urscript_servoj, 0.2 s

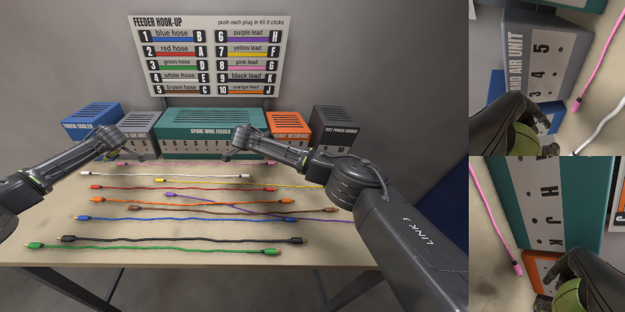R joints 83 7 -88 59 27 -91 36, 665 -139 87, 4 -71 -71, 100 4 1, 12, tips 15 28 125, 15 66 125, 6 44 74, -10 40 66, -21 39 59. L joints 77 49 -77 70 27 -69 17, 642 501 88, -3 71 -71, -100 -5 -1, 12, tips 15 -28 125, 15 -67 125, 6 -44 74, -10 -40 66, -22 -39 60. Torso joints 393. Base. Camera 111 4 515, 79 1 -62, 1 -100 0
servoj([1.4461, 0.1182, -1.5385, 1.0281, 0.4755, -1.5807, 0.6209]) # right
rq_move(222) # right
set_thumb([0.015, 0.028, 0.125]) # right
set_index([0.015, 0.066, 0.125]) # right
set_middle([0.006, 0.044, 0.074]) # right
set_ring([-0.010, 0.040, 0.066]) # right
set_little([-0.021, 0.039, 0.059]) # right
servoj([1.3354, 0.8602, -1.3433, 1.2188, 0.4754, -1.2113, 0.3041]) # left
rq_move(222) # left
set_thumb([0.015, -0.028, 0.125]) # left
set_index([0.015, -0.067, 0.125]) # left
set_middle([0.006, -0.044, 0.074]) # left
set_ring([-0.010, -0.040, 0.066]) # left
set_little([-0.022, -0.039, 0.060]) # left
set_torso([0.393])
set_base([0.000, 0.000, 0.0000])

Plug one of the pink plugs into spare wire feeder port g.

set_thumb([0.015, 0.027, 0.125]) # right
set_middle([0.006, 0.043, 0.075]) # right
set_ring([-0.010, 0.040, 0.065]) # right
rq_move(255) # left
set_thumb([0.018, -0.051, 0.120]) # left
set_index([0.020, -0.082, 0.127]) # left
set_little([-0.021, -0.039, 0.060]) # left
set_base([0.000, 0.000, -0.0003])
